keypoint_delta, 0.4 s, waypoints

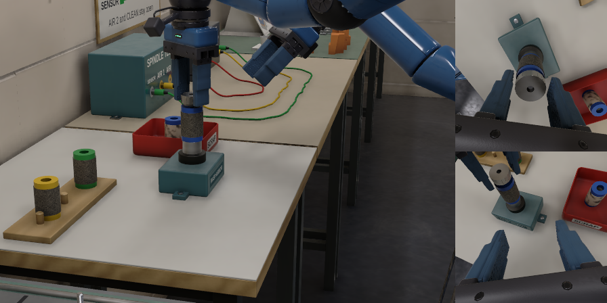R 55 300 1364, -68 71 -19, -26 0 97, 62. L -63 325 1290, 0 100 0, -64 0 77, 45. Camera 490, 0 32 95, 100 0 0

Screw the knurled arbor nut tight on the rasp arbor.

R500500500 L501500500475499449522499551
